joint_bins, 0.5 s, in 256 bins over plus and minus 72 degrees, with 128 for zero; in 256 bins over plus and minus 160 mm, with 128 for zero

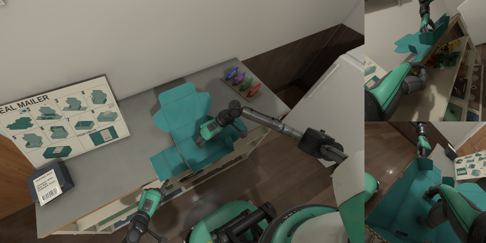R joints 50 26 -49 90 72 -74 -44, 489 -12 817, 1 0 -100, 6 100 0, 50, tips 15 15 124, 24 81 125, 6 80 125, -10 40 66, -21 39 60. L joints -16 20 23 110 84 -65 -72, 393 279 750, 30 -32 -90, -63 65 -43, 0, tips 33 -78 94, 29 -110 121, 5 -40 64, -10 -37 59, -22 -38 55. Torso joints 232. Base. Camera 222 260 1578, 47 -25 -85, -46 -89 0

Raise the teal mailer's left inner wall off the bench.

128 128 128 128 128 128 128 158 128 128 128 128 127 127 128 129 128 128 128 128 128 128 128 133 137 130 137 127 122 146 0 128 128 128 128 128 128 128 128 128 128 128 128 128 128 128 128 128 128 128
